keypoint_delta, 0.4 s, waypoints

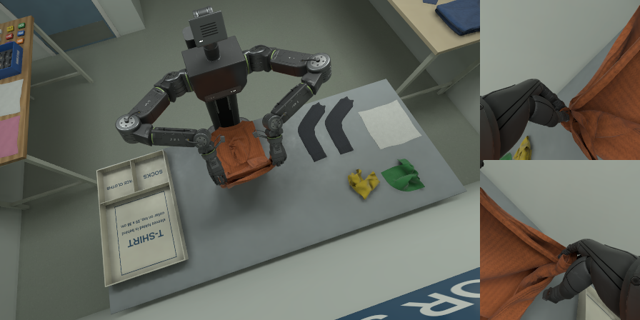R -147 936 282, 6 99 -12, 39 -14 -91, 60, tips 12 3 105, 17 76 105, 3 76 105, -11 76 102, -23 77 91. L 95 944 336, 4 99 -14, -22 14 96, 0, tips 13 -31 105, 18 -43 106, 3 -42 107, -11 -39 103, -23 -40 92. Base. Camera 1187, -6 93 35, 100 7 0

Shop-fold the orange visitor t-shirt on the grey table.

R500499501498501504501500496t500500500i496502500m503498500r500500500l500499500 L500499501499500499499500499t507456470i497525486m501516490r500500500l499500500 B581500501
